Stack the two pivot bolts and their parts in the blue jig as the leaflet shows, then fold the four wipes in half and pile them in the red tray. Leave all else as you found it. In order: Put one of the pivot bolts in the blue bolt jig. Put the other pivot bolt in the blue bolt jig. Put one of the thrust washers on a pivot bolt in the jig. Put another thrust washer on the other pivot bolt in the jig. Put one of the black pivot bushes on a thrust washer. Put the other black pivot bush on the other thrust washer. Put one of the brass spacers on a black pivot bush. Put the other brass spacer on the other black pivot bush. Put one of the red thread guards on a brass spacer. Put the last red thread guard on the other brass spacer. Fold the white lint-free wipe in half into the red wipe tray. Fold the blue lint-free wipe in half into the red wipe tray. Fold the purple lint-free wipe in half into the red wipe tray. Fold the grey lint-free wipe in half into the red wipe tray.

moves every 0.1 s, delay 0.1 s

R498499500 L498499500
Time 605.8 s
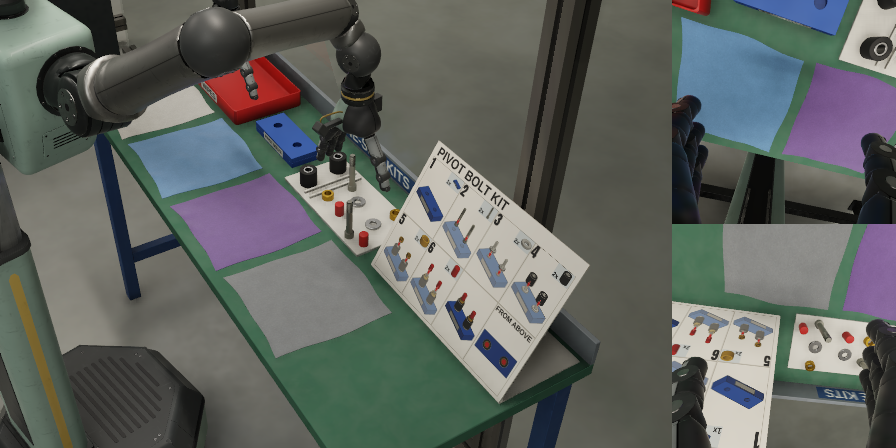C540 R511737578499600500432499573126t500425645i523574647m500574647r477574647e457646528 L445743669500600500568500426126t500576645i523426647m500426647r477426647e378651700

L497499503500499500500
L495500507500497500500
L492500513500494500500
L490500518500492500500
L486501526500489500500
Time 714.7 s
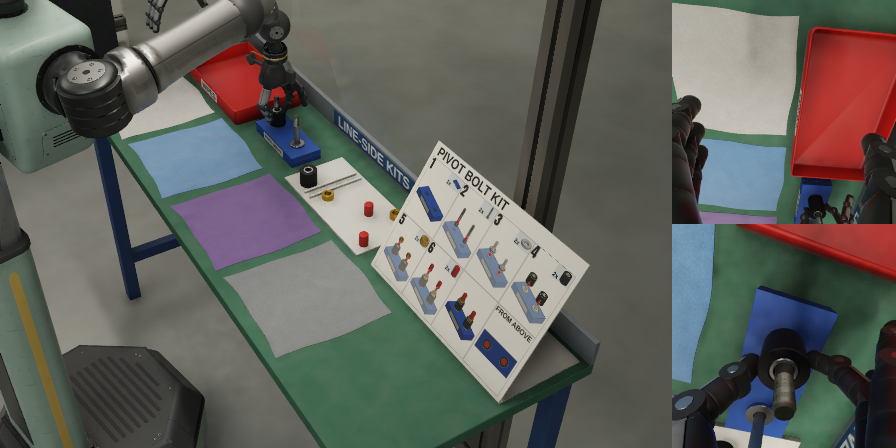C540 R465788705499600500560500580035t500473645i523584643m500525646r477578645e454688635 L403749757500600500586500551126t500576645i523426647m500426647r477426647e334661733

R500499498
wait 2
R499499498
Rt500511497i500504498m500484496
Rt500504499i500501499m500494499
Rt500499500i500499500m500501500
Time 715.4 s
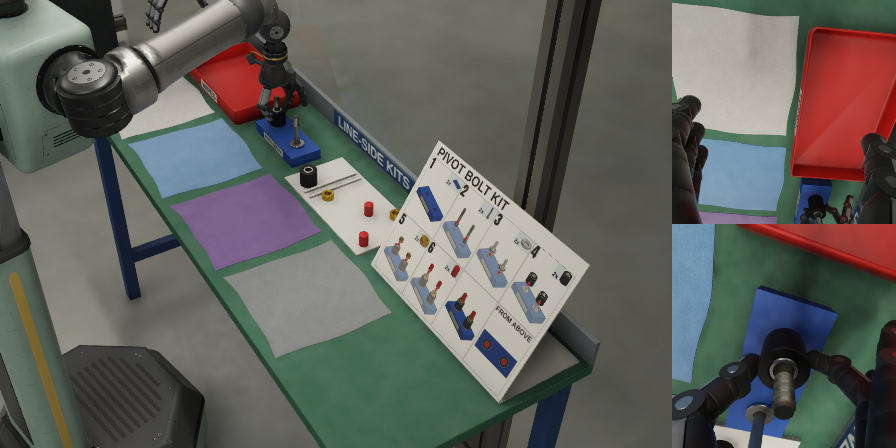C540 R465788705499600500560500580035t500473645i523585643m500525646r477578645e454688635 L403749757500600500586500551126t500576645i523426647m500426647r477426647e334661733

hold
Rt500499500
Rt500499500i500501500m500500499
Rt500497500i500504498m500502500r500505498
Rt500493500i500507496m500507500r500510495
Rt500491500i500510492m500509500r500515491
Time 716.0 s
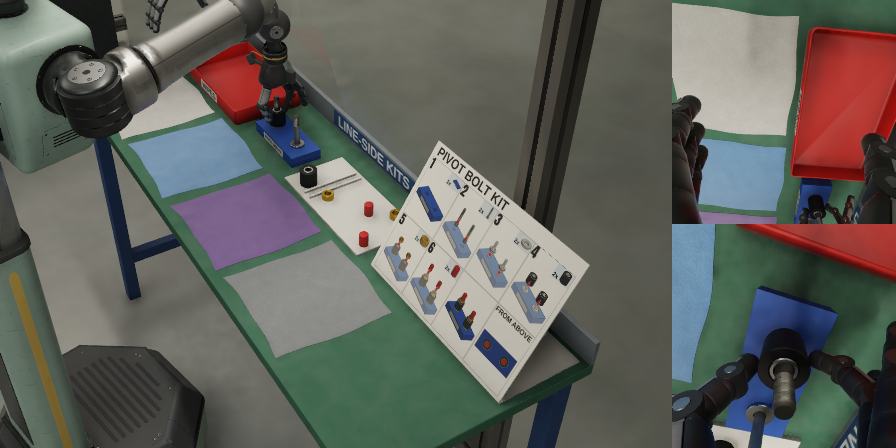C540 R465788705499600500560500580041t500469645i523587641m500529646r477581644e454688635 L403749757500600500586500551126t500576645i523426647m500426647r477426647e334661733

Rt500494500i500508494m500506500r500513491
Rr500513491
Ri500511491
Rr500506495
Rr500503497
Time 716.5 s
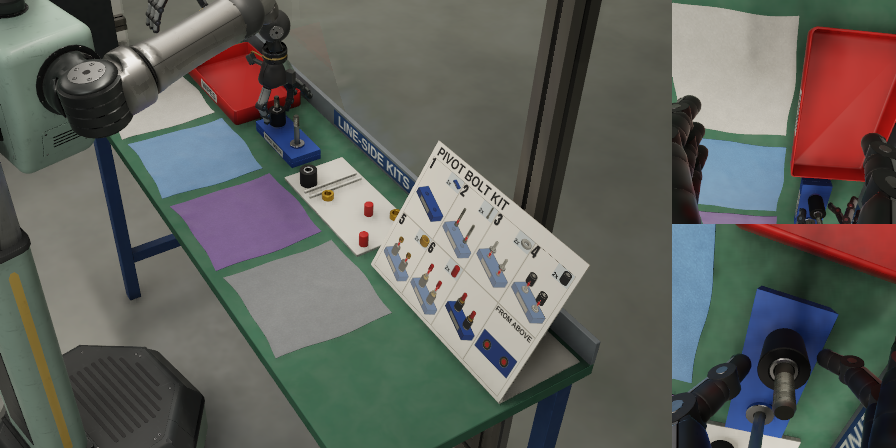C540 R465788705499600500560500580055t500463645i523595635m500535646r477599632e454688635 L403749757500600500586500551126t500576645i523426647m500426647r477426647e334661733

Ri500506494r500503498
Ri500504496
hold
Ri500502498
R500496498
R500492498
R499485498i500502498
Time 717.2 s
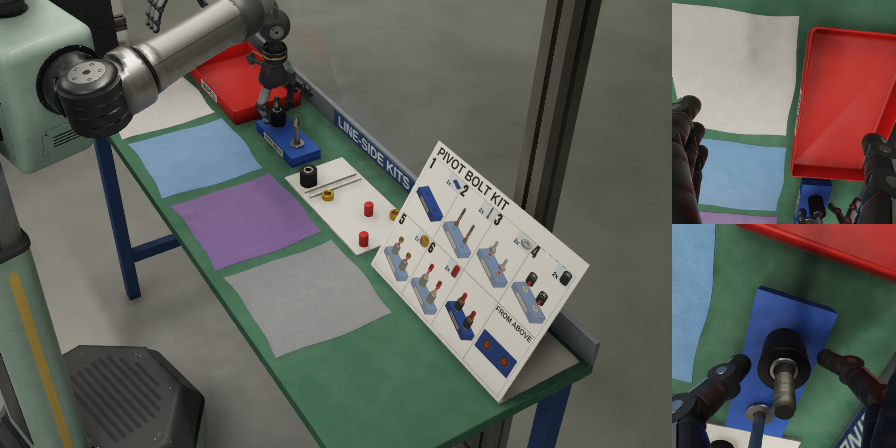C540 R465787705499600500560500580055t500463645i523598633m500535646r477603629e454688635 L403749757500600500586500551126t500576645i523426647m500426647r477426647e334661733

R499479498
R499471498
R500467497i500503498
R502466493
R503468488i500504497
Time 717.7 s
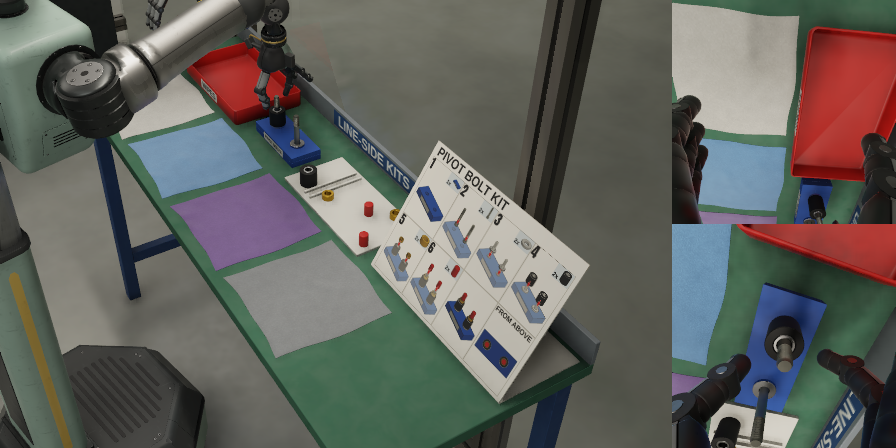C540 R465775705500600500560500580055t500463645i523597634m500535646r477603629e455681633 L403749757500600500586500551126t500576645i523426647m500426647r477426647e334661733

R507478478i500504496e511482484
R511488470
R512496465i500504497
R513499464i500504496
R512500465
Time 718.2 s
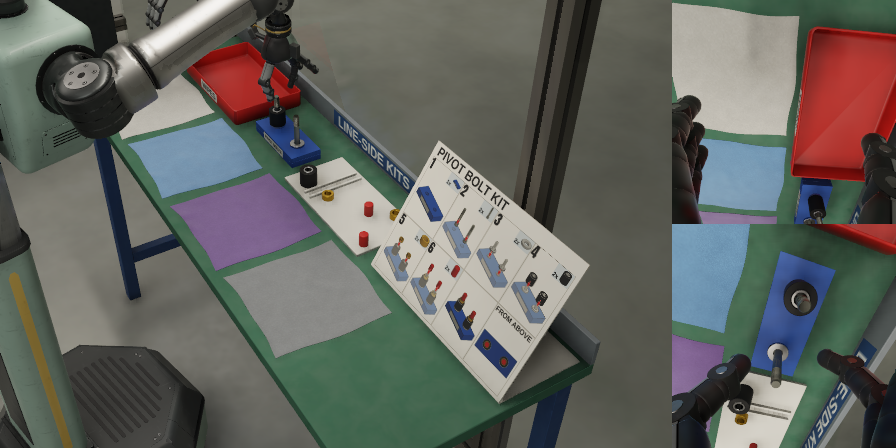C540 R470765693500600500560500580055t500463645i523599632m500535646r477603629e464672621 L403749757500600500586500551126t500576645i523426647m500426647r477426647e334661733

R512501465499500499500i500501499
R512500466
R512500465e514497471
R513500464e512495470
R512500465
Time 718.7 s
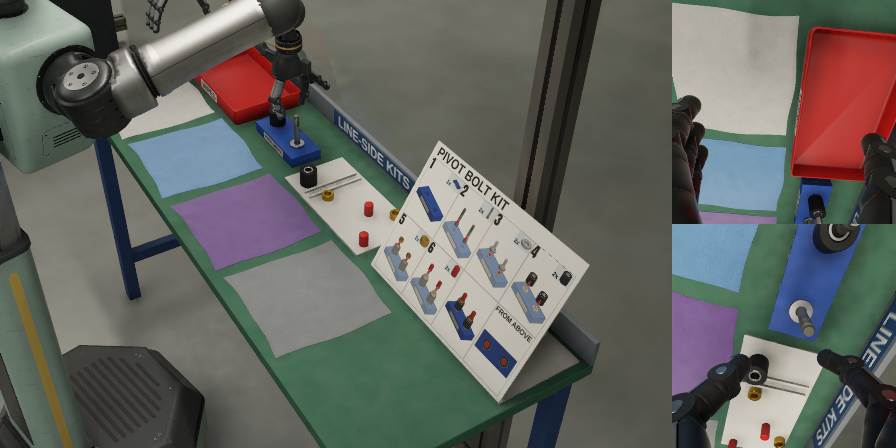C540 R476766676501600500560500580055t500463645i523603629m500535646r477603629e474670604 L403749757500600500586500551126t500576645i523426647m500426647r477426647e334661733

R512500466
R512501465500501500500
R512506467
R511512470
R507522480
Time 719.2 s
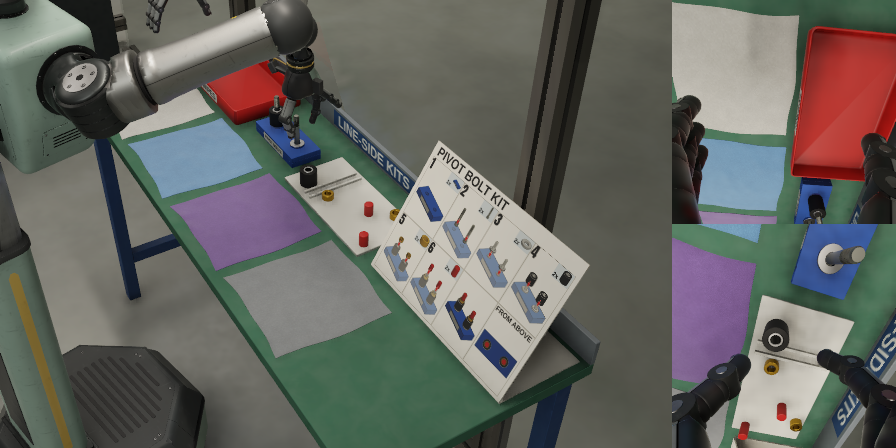C540 R483767656500600500561500579055t500463645i523602629m500535646r477603629e479670586 L403749757500600500586500551126t500576645i523426647m500426647r477426647e334661733

R503530490e504514500
R500529497
R499523499
R499516499
R499510499
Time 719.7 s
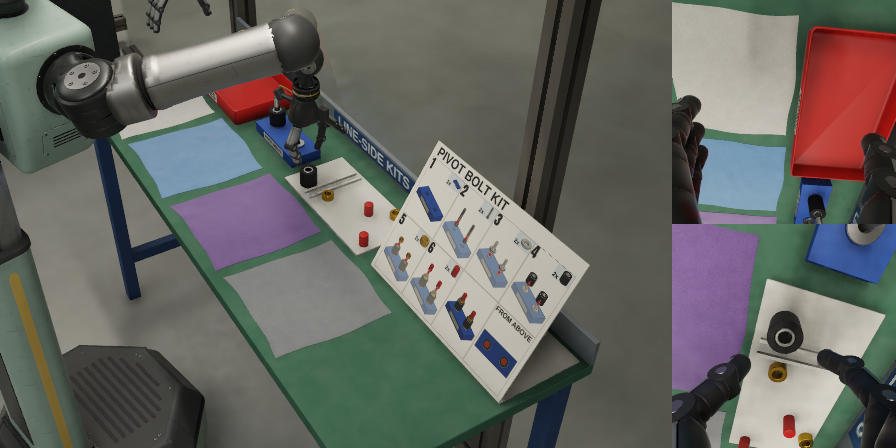C540 R486781651500600499561500579055t500463645i523602629m500535646r477603629e482677584 L403749757500600500586500551126t500576645i523426647m500426647r477426647e334661733

R499504499
R499501499
hold
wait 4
R499499500
hold
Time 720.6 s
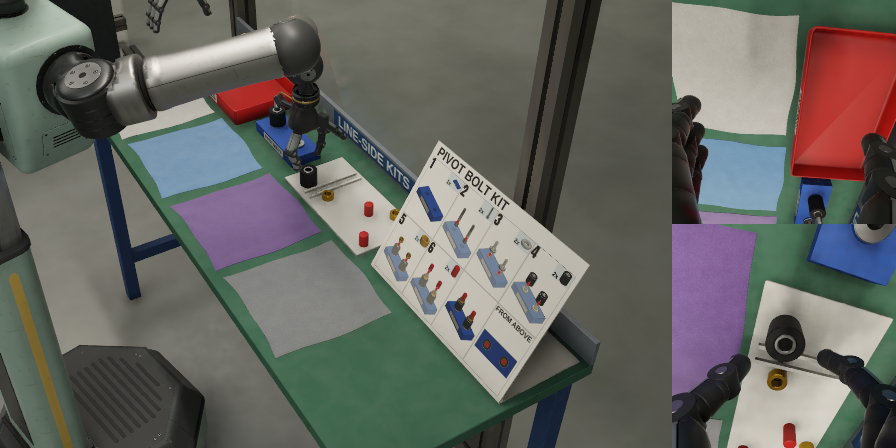C540 R485784651500600500561500579055t500463645i523602629m500535646r477603629e482679584 L403749757500600500586500551126t500576645i523426647m500426647r477426647e334661733

hold
hold
R500501499
R500503499
R500505499
R500506500
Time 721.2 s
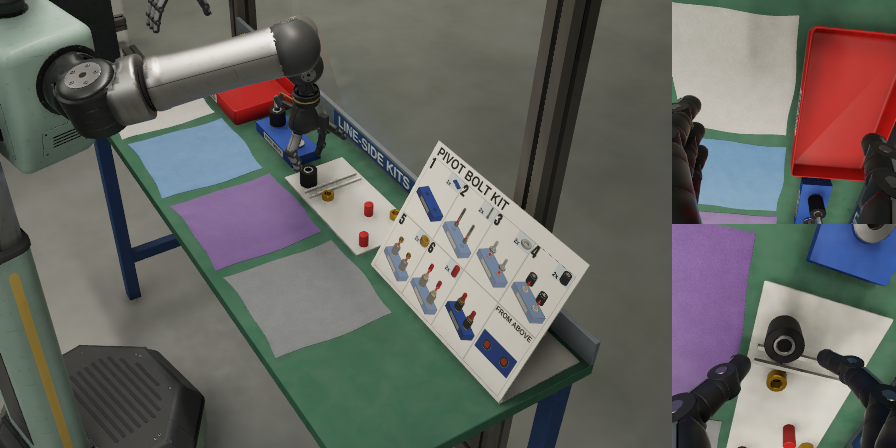C540 R486785651500600500561500579055t500463645i523602629m500535646r477603629e482679585 L403749757500600500586500551126t500576645i523426647m500426647r477426647e334661733

R500509500
R500511500
R499512499500499500500
R499512499
R500510499
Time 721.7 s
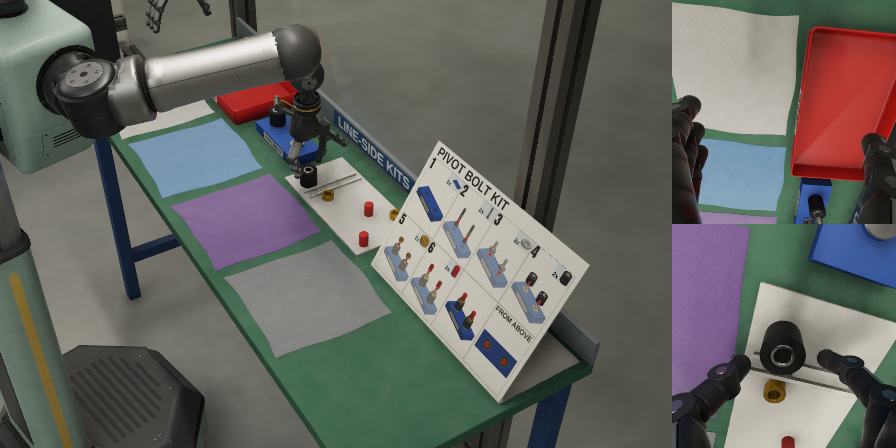C540 R486790651500600499560500580055t500463645i523602629m500535646r477603629e482682586 L403749757500600500586500551126t500576645i523426647m500426647r477426647e334661733

R500508499
R499505499
R499503499
hold
hold
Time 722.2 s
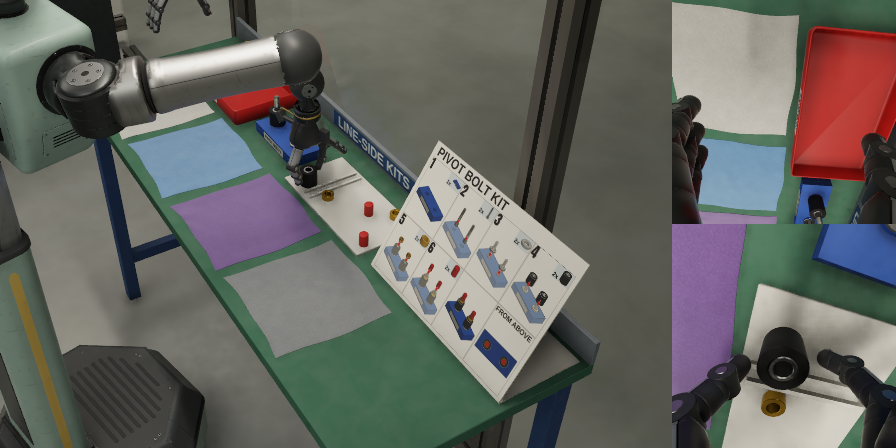C540 R486794651500600500560500580055t500463645i523602629m500535646r477603629e482685587 L403749757500600500586500551126t500576645i523426647m500426647r477426647e334661734

hold
Rt500503500m500497500
Rt500505500m500495500
hold
Rt500505500m500495500
Rt500505500m500495500
Rt500505500m500495500
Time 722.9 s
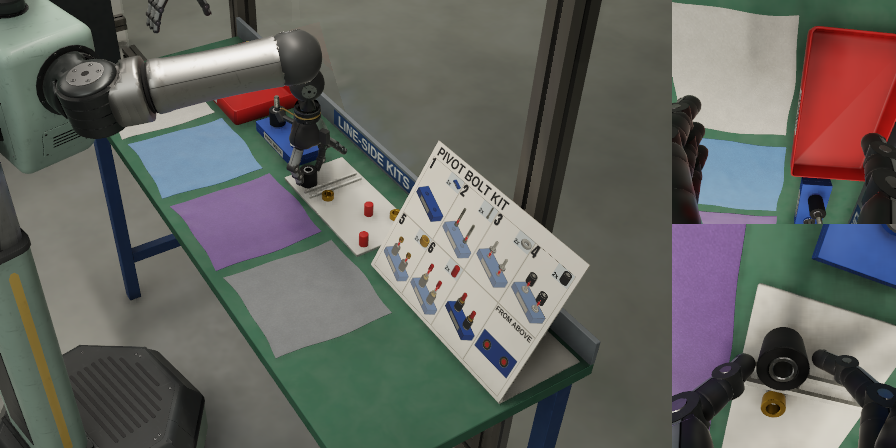C540 R486794651500600500560500580046t500467645i523602629m500531646r477603629e482685587 L403749757500600500586500551126t500576645i523426647m500426647r477426647e334661734

Rt500505500m500495500
Rt500505500m500495500
Rt500502499m500497499
Rt500507498i500497503m500490497r500497503
Rt500512496i500494505m500482494r500494505
Rt500513496i500494505m500481494r500494505
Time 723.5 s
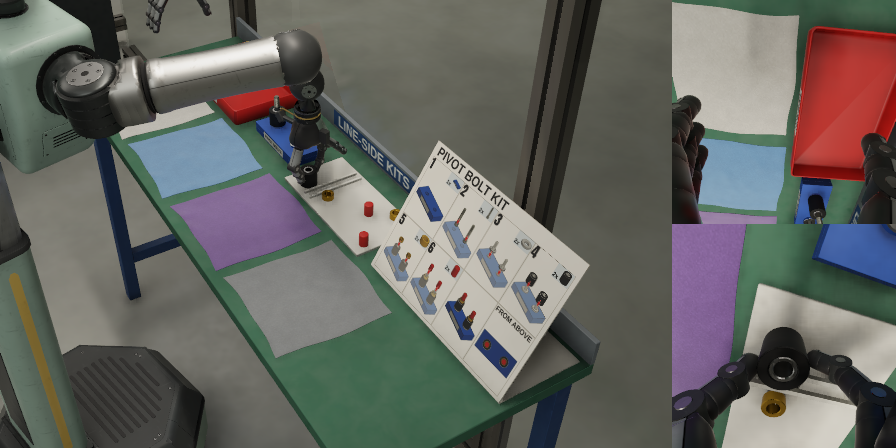C540 R486794651500600500560500580037t500472645i523602630m500526646r477602630e482685587 L403749757500600500586500551126t500576645i523426647m500426647r477426647e334661733

Rt500513496i500494505m500481494r500494505
Ri500494505r500494505
Ri500493505r500494505
Rr500494504
hold
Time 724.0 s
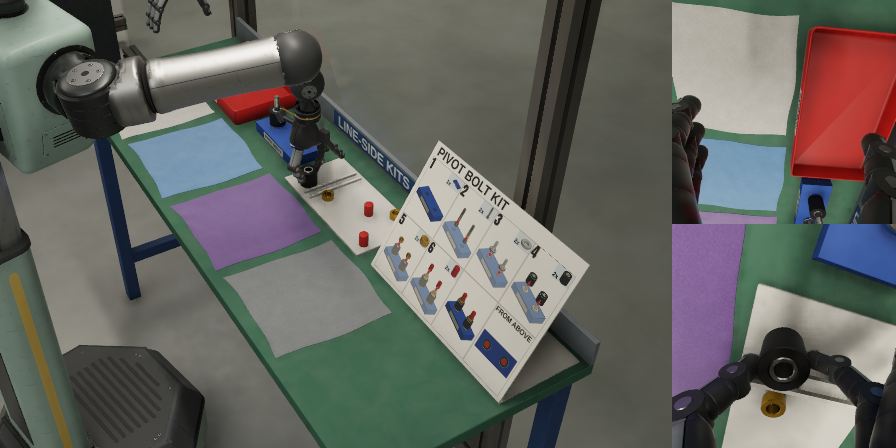C540 R486795651500600500560500580035t500473644i523592638m500525646r477593637e482685587 L403749757500600500586500551126t500576645i523426647m500426647r477426647e334661733

R499497499i500496502r500497502
R499494499i500495503r500496502
R499489500e499492500
R499484500i500495503e498488501
R499478500r500496502
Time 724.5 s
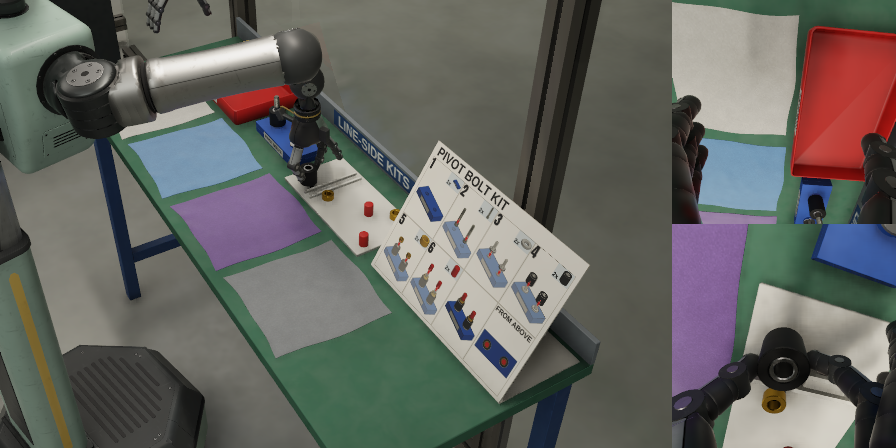C540 R486792651500600500560500580035t500473644i523585642m500525646r477586642e482683586 L403749757500600500586500551126t500576645i523426647m500426647r477426647e334661733

R499472499
R499469499i500499500r500496502
R499469499
R499468499500500500500i500499500r500497501
R499468500i500498501r500497501
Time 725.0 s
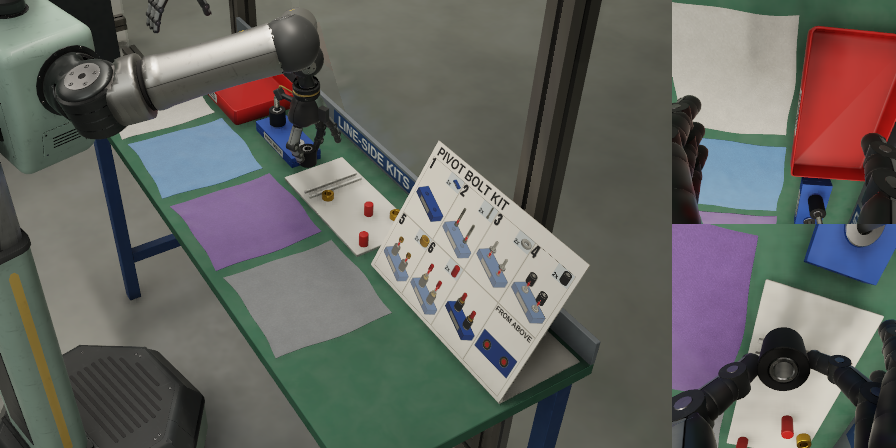C540 R486778651500600500560500580035t500473644i523581644m500525646r477581644e481676583 L403749757500600500586500551126t500576645i523426647m500426647r477426647e334661733

R499469504e495484503
R498471508i500497501e494484509
R497475515e493487516
R496484522
R496490528
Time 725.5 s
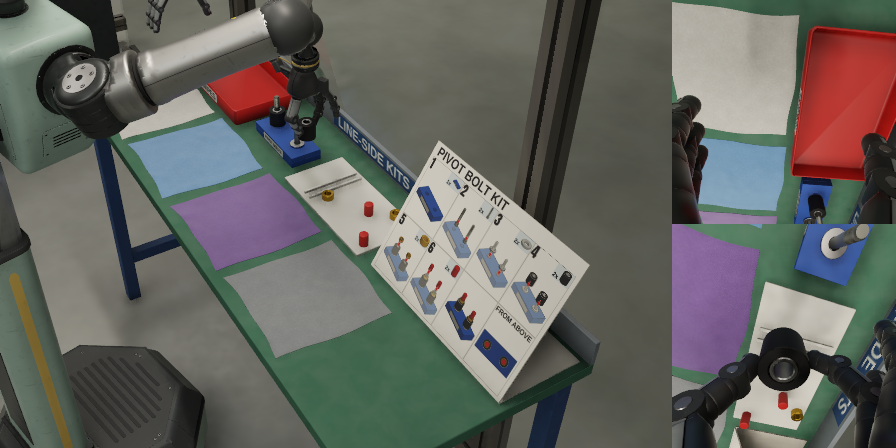C540 R485763655500600500560500580035t500473644i523578645m500525646r477578645e479667585 L403749757500600500586500551126t500576645i523426647m500426647r477426647e334661733

R496495530
R495499529
R495500529
R496500526
R497499521
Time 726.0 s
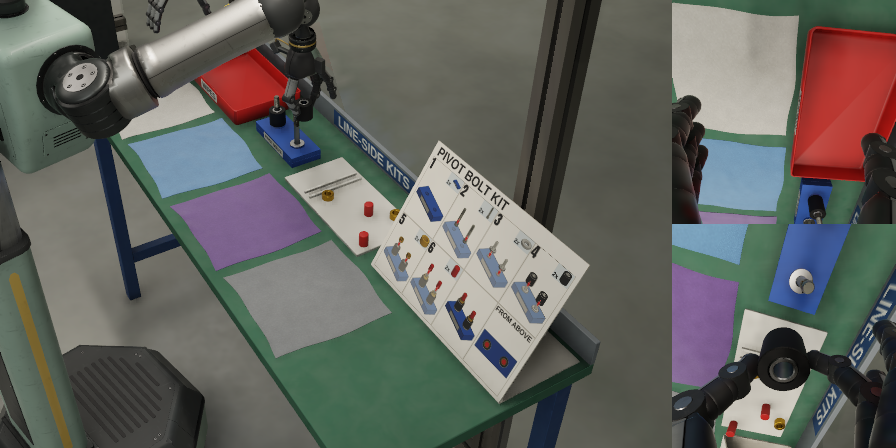C540 R483761671500600499560500580035t500473644i523578645m500525646r477578645e474668600 L403749757500600500586500551126t500576645i523426647m500426647r477426647e334661733

R497499516
R498499510
R499499505
R499499501501500500500
hold
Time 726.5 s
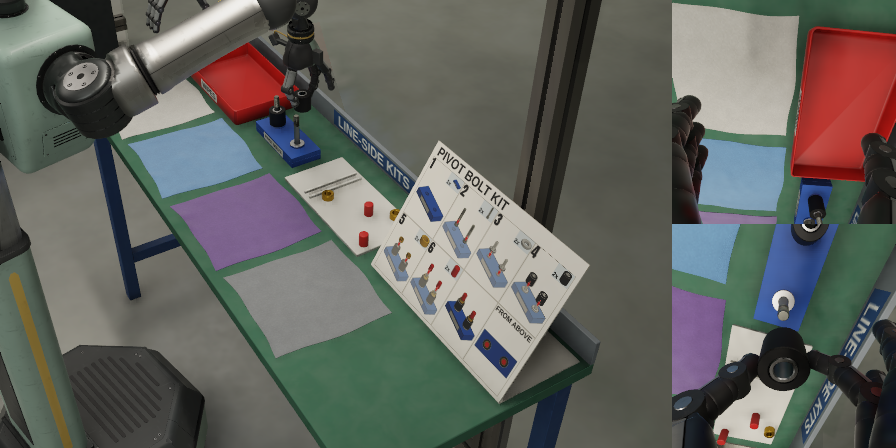C540 R482761680500600499560500580035t500473644i523578645m500525646r477578645e471669609 L403749757500600500586500551126t500576645i523426647m500426647r477426647e334661733

hold
hold
hold
R498500500
R496502501
R493505503
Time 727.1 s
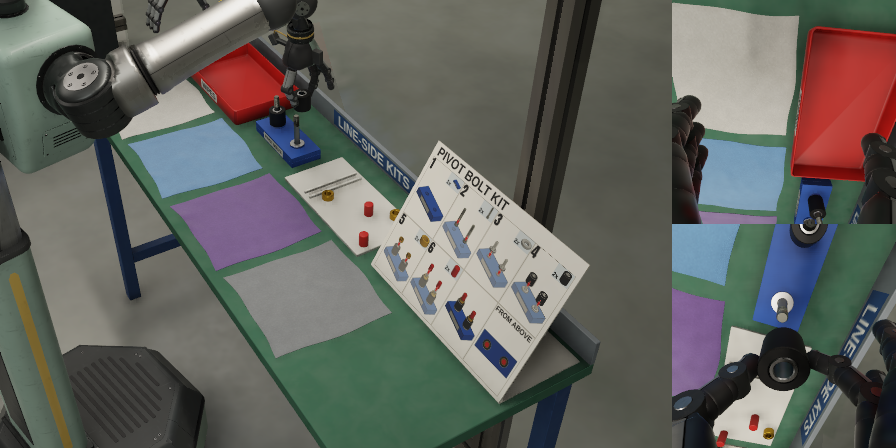C540 R482761680500600500560500580035t500473644i523578645m500525646r477578645e471669608 L403749757500600500586500551126t500576645i523426647m500426647r477426647e334661733

R491507505
R491510506e495505512
R493511504
R496508502
R498505499
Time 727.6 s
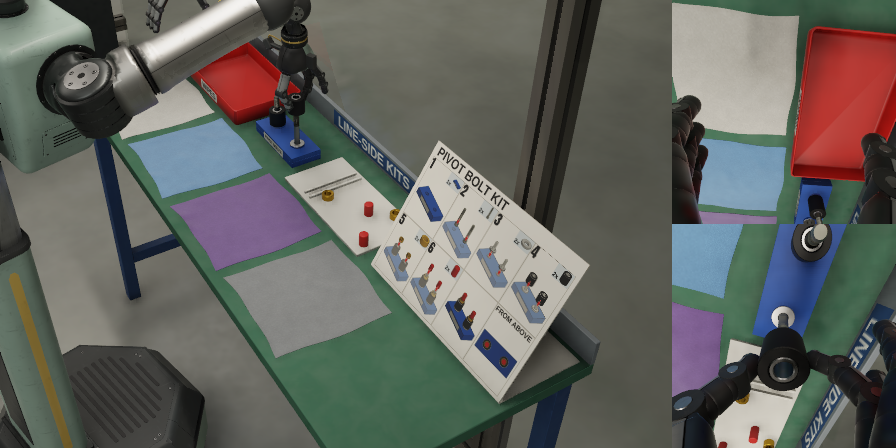C540 R479766683500600500560500580035t500473644i523578645m500525646r477578645e470671612 L403749757500600500586500551126t500576645i523426647m500426647r477426647e334661733

R500502498
hold
hold
R499499499
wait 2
R500500498
R500501498
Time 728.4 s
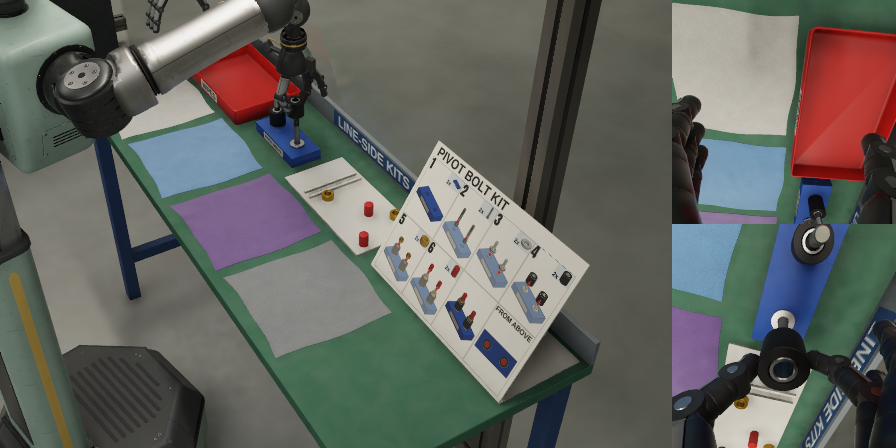C540 R478768683500600500560500580035t500473644i523578645m500525646r477578645e470672612 L403749757500600500586500551126t500576645i523426647m500426647r477426647e334661734

R499502498
R499503499
R499504499
R500504499
R500504498
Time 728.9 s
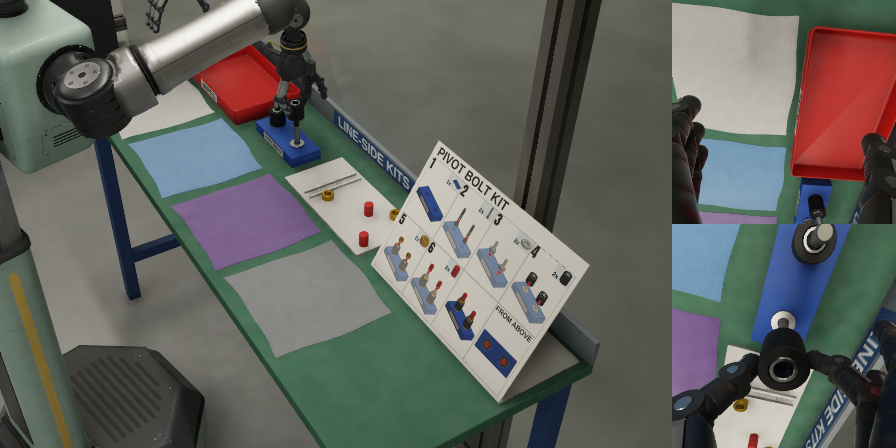C540 R478770683500600500560500580035t500473644i523578645m500525646r477578645e470674612 L403749757500600500586500551126t500576645i523426647m500426647r477426647e334661734

R499504498
R499505498
R500505499
R500504499
R499504499
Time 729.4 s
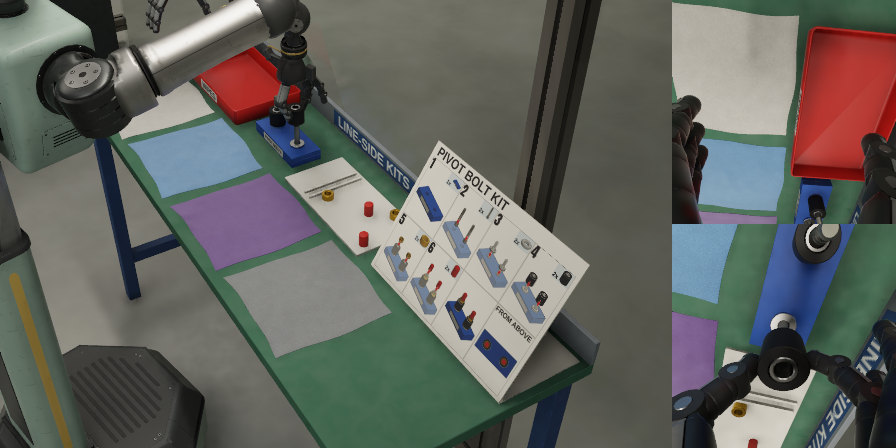C540 R478773683500600500560500580035t500473644i523578645m500525646r477578645e471675613 L403749757500600500586500551126t500576645i523426647m500426647r477426647e334661734

R499504498
R500504498
R500504498
R499504499
R499504499
